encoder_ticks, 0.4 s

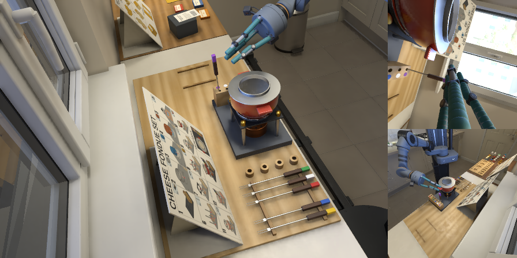R joints 89 -48 57 86 57 91 45, 586 -233 1060, 68 69 -25, -49 68 54, 23. Torso joints 792. Base. Camera 487 617 1662, 20 -65 -73, -98 -16 -13
3059,1504,2691,3030,2694,3084,2561,23,792,0,0,2048

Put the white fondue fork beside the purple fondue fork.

3068,1435,2619,3009,2594,3090,2534,23,792,0,0,2048
